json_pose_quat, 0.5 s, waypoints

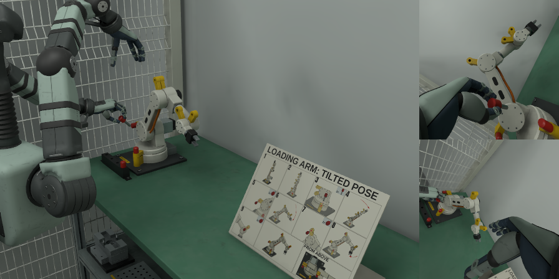R 469 13 1362, 0 0 -100, 100 0 0, 81, tips 13 -10 103, 18 89 104, 3 90 105, -11 90 102. L 627 248 1083, 63 -16 -76, -64 45 -62, 16, tips 13 -25 104, 20 -52 105, 6 -54 105, -9 -36 47. Base. Camera -455 -1053 1657, 72 58 -37, 62 -78 -1
{"right": {"position": [0.469, 0.013, 1.362], "rotation": [0.000, -0.707, -0.707, 0.002], "gripper": 0.081, "thumb": [0.013, -0.010, 0.103], "index": [0.018, 0.089, 0.104], "middle": [0.003, 0.090, 0.105], "ring": [-0.011, 0.090, 0.102]}, "left": {"position": [0.627, 0.248, 1.083], "rotation": [0.246, -0.466, 0.815, -0.241], "gripper": 0.016, "thumb": [0.013, -0.025, 0.104], "index": [0.020, -0.052, 0.105], "middle": [0.006, -0.054, 0.105], "ring": [-0.009, -0.036, 0.047]}, "base": [0.000, 0.000, 0.000]}

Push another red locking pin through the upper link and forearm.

{"left": {"position": [0.640, 0.194, 1.184], "rotation": [0.434, -0.388, 0.689, -0.431], "gripper": 0.001, "thumb": [0.014, -0.034, 0.101], "index": [0.019, -0.049, 0.104], "middle": [0.005, -0.048, 0.103]}}
